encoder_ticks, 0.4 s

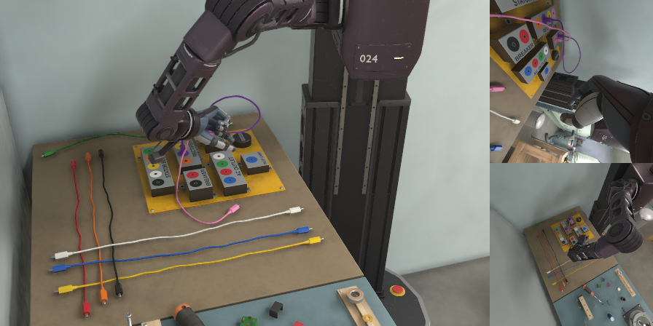R joints 112 23 137 103 -160 -80 87, 215 -323 175, -3 79 -61, -100 -1 4, 9, tips 12 24 105, 13 54 105, 5 36 62, -8 34 55, -18 33 50. Torso joints 713. Base. Camera 1294 -310 829, -84 1 -55, 2 100 -1
3325,2306,3607,3222,229,1134,3041,9,12,24,105,13,54,105,5,36,62,-8,34,55,-18,33,50,713,0,0,2048

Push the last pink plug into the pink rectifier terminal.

3257,2179,3604,3217,209,1178,2936,9,12,24,104,13,55,105,5,36,62,-8,34,55,-18,33,50,713,0,0,2048
